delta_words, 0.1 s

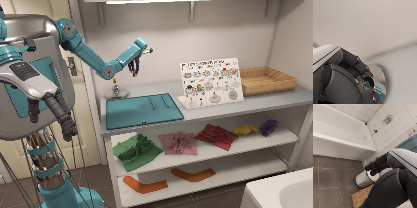R -228 237 363, 0 100 0, 88 0 -48, 96, tips 15 -12 123, 21 106 124, 4 106 125. L -164 468 1380, 1 100 -1, 69 -1 -72, 26, tips 15 -26 124, 24 -67 125, 6 -68 125. Base. Camera 1465, -1 47 88, 100 3 0

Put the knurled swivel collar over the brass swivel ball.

R right 0 L left 58 up 2 away 19 ccw 9 close 15t503474491i498513496m500512495 B500500500
